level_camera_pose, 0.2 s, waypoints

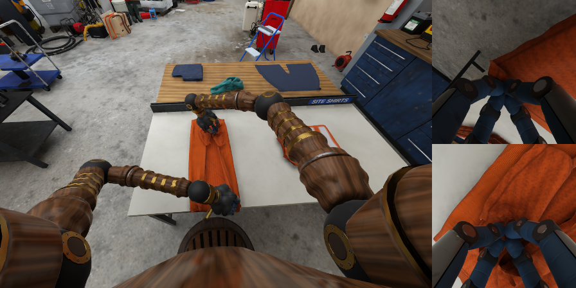R -10 765 648, 42 91 4, -90 42 -8, 6, tips 0 -11 179, 13 1 178, 0 14 179, -12 1 180. L 91 768 171, 54 84 4, -84 54 -7, 0, tips 0 11 178, 11 -2 178, -1 -9 181, -13 -3 178. Base. Head -5 55. Camera 806, 0 82 57, 100 0 0
R497691412542591504410542492006t500500500i500500500m500500500r500500500 L523692293554584504416554493000t500500500i500500500m500500500r500500500 B500500500 E500500

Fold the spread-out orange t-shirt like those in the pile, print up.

R498692408542591504410542492000t500531477i459499467m500458466r545499463 L523693288554584504416554493000t500470478i459501465m501545460r542503466 E499500
